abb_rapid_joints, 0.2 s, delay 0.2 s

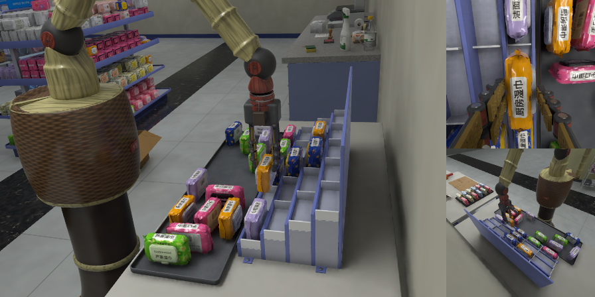R joints 15 41 25 76 1 38 82, 669 -166 175, -1 1 -100, -99 13 1, 44. Torso joints 406. Base. Camera 779 -1194 678, -20 89 -40, 98 17 -10
MoveAbsJ [14.8,40.9,25.3,76.0,0.6,37.9,82.1], vmax, fine, tool0;
g_MoveTo 43.8;
Set_torso [405.8];
Set_base [0.0,0.0,0.0];

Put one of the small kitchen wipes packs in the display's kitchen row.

MoveAbsJ [14.7,41.1,25.6,76.1,0.6,36.9,82.5], vmax, fine, tool0;
g_MoveTo 41.0;
